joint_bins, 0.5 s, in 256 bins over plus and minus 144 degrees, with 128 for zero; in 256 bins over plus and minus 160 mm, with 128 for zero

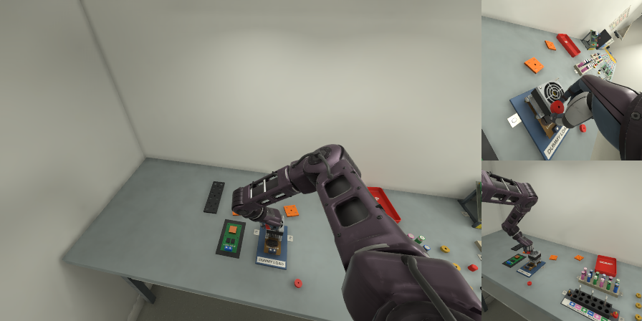R joints 79 36 -127 84 70 -81 164, 445 -287 109, 0 0 -100, -23 -97 0, 11, tips 13 22 105, 13 55 105, 5 36 62, -9 33 56, -18 33 50. Torso joints 879. Base. Camera 128 -37 759, 69 -30 -66, -41 -91 0

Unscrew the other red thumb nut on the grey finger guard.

129 139 124 145 94 138 106 0 129 134 127 128 125 127 128 128 125 128 128 126 128 128 127 128 128 128 128
